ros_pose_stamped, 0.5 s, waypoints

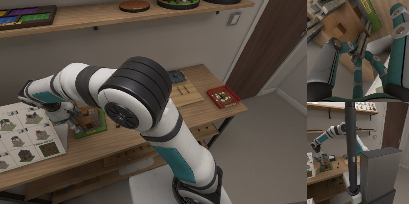R 505 430 156, 31 1 -95, -4 100 0, 23, tips 0 -19 146, 89 -29 145, 12 16 146, -11 16 146, -90 -29 145. Base. Head -18 49. Camera 15 166 716, 62 -20 -76, -30 -95 0
pose: {position: {x: 0.5050, y: 0.4303, z: 0.1555}, orientation: {x: -0.022, y: 0.987, z: 0.002, w: 0.158}}
gripper: {position: 0.0225}
thumb: {thumb_x: 0.0000, thumb_y: -0.0188, thumb_z: 0.1463}
index: {index_x: 0.0890, index_y: -0.0290, index_z: 0.1451}
middle: {middle_x: 0.0115, middle_y: 0.0160, middle_z: 0.1460}
ring: {ring_x: -0.0107, ring_y: 0.0159, ring_z: 0.1463}
little: {little_x: -0.0895, little_y: -0.0292, little_z: 0.1446}
base: {forward: 0.0000, left: 0.0000, turn_left: 0.000}
head: {pan: -0.309, tilt: 0.862}

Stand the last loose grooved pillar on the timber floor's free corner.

pose: {position: {x: 0.5050, y: 0.4298, z: 0.1433}, orientation: {x: -0.025, y: 0.987, z: 0.003, w: 0.158}}
gripper: {position: 0.0076}
thumb: {thumb_x: 0.0000, thumb_y: -0.0078, thumb_z: 0.1408}
index: {index_x: 0.0887, index_y: -0.0288, index_z: 0.1453}
middle: {middle_x: 0.0084, middle_y: 0.0080, middle_z: 0.1420}
ring: {ring_x: -0.0087, ring_y: 0.0080, ring_z: 0.1430}
little: {little_x: -0.0899, little_y: -0.0294, little_z: 0.1446}
base: {forward: -0.0002, left: -0.0002, turn_left: 0.000}
head: {pan: -0.306, tilt: 0.861}
